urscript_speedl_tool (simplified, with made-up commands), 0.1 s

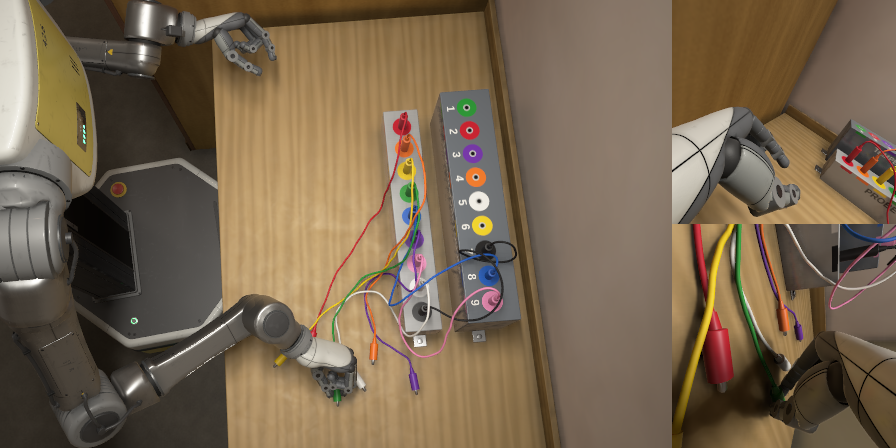R -6 1442 24, 7 71 -70, 99 0 10, 0, tips 17 38 134, 17 63 136, 7 47 76, -11 44 67. L -151 1300 658, 66 51 -56, -65 0 -76, 12, tips 15 -30 134, 17 -71 135, 7 -47 80, -11 -44 71. Base. Camera 1460, -1 97 24, 100 1 0

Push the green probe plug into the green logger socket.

right: speedl(in_tool([-0.050, 0.001, -0.076, 0.03, 0.05, 0.03]), a=5)
right: rq_move(255)
right: set_thumb([-0.010, -0.072, 0.046])
right: set_index([-0.019, 0.071, 0.058])
right: set_middle([0.000, 0.001, -0.009])
right: set_ring([0.000, 0.005, -0.017])
left: speedl(in_tool([0.000, 0.000, 0.000, 0.00, 0.00, 0.00]), a=5)
left: rq_move(225)
left: set_thumb([0.000, 0.000, 0.000])
left: set_index([0.000, 0.000, 0.000])
left: set_middle([0.000, 0.000, 0.000])
left: set_ring([0.000, 0.000, 0.000])
set_base([0.000, 0.000, 0.00])
